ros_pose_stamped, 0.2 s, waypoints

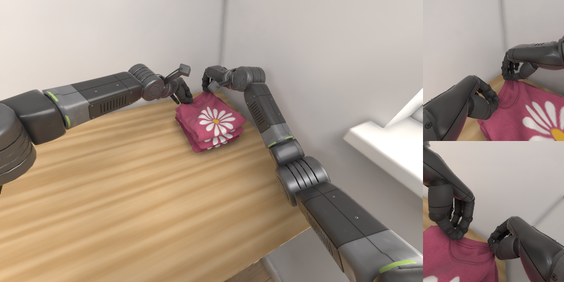R 784 -124 95, 41 23 -88, 82 32 47, 0, tips 15 47 122, 21 54 125, 3 54 125, -13 49 122, -28 51 109. L 733 -50 83, 9 -47 -88, -98 10 -15, 0, tips 16 -47 121, 21 -54 125, 4 -57 125, -12 -51 122, -28 -53 110. Base. Camera 165 -16 479, 67 -14 -73, -18 -98 3
right_pose: {position: {x: 0.7838, y: -0.1236, z: 0.0952}, orientation: {x: 0.540, y: 0.806, z: 0.218, w: 0.107}}
right_gripper: {position: 0.0000}
right_thumb: {thumb_x: 0.0153, thumb_y: 0.0469, thumb_z: 0.1216}
right_index: {index_x: 0.0208, index_y: 0.0539, index_z: 0.1253}
right_middle: {middle_x: 0.0033, middle_y: 0.0543, middle_z: 0.1253}
right_ring: {ring_x: -0.0125, ring_y: 0.0493, ring_z: 0.1219}
right_little: {little_x: -0.0276, little_y: 0.0507, little_z: 0.1092}
left_pose: {position: {x: 0.7327, y: -0.0500, z: 0.0831}, orientation: {x: 0.637, y: -0.731, z: 0.212, w: 0.124}}
left_gripper: {position: 0.0000}
left_thumb: {thumb_x: 0.0160, thumb_y: -0.0465, thumb_z: 0.1210}
left_index: {index_x: 0.0210, index_y: -0.0545, index_z: 0.1250}
left_middle: {middle_x: 0.0042, middle_y: -0.0565, middle_z: 0.1247}
left_ring: {ring_x: -0.0125, ring_y: -0.0507, ring_z: 0.1218}
left_little: {little_x: -0.0280, little_y: -0.0527, little_z: 0.1096}
base: {forward: 0.0000, left: 0.0000, turn_left: 0.000}

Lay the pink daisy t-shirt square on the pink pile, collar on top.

right_pose: {position: {x: 0.7839, y: -0.1236, z: 0.0950}, orientation: {x: 0.541, y: 0.806, z: 0.218, w: 0.107}}
right_thumb: {thumb_x: 0.0177, thumb_y: 0.0590, thumb_z: 0.1163}
right_index: {index_x: 0.0200, index_y: 0.0433, index_z: 0.1211}
right_middle: {middle_x: 0.0043, middle_y: 0.0493, middle_z: 0.1228}
right_ring: {ring_x: -0.0125, ring_y: 0.0492, ring_z: 0.1219}
right_little: {little_x: -0.0275, little_y: 0.0511, little_z: 0.1092}
left_pose: {position: {x: 0.7335, y: -0.0504, z: 0.0848}, orientation: {x: 0.635, y: -0.732, z: 0.215, w: 0.122}}
left_thumb: {thumb_x: 0.0171, thumb_y: -0.0570, thumb_z: 0.1163}
left_index: {index_x: 0.0202, index_y: -0.0445, index_z: 0.1208}
left_middle: {middle_x: 0.0043, middle_y: -0.0518, middle_z: 0.1225}
left_ring: {ring_x: -0.0125, ring_y: -0.0506, ring_z: 0.1218}
left_little: {little_x: -0.0280, little_y: -0.0532, little_z: 0.1096}
base: {forward: 0.0001, left: -0.0002, turn_left: 0.000}
